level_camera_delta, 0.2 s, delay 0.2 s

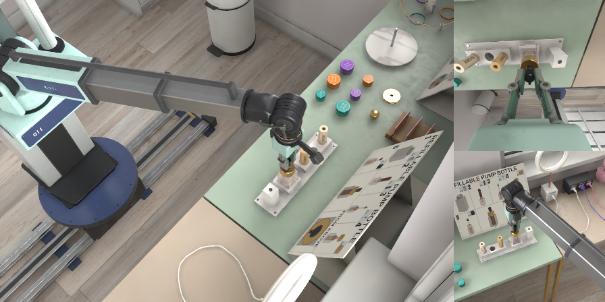R 57 1199 669, 0 100 0, -67 0 -75, 18. Base. Camera 2127, -8 86 51, 100 9 0

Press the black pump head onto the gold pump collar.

R500512500500500500490
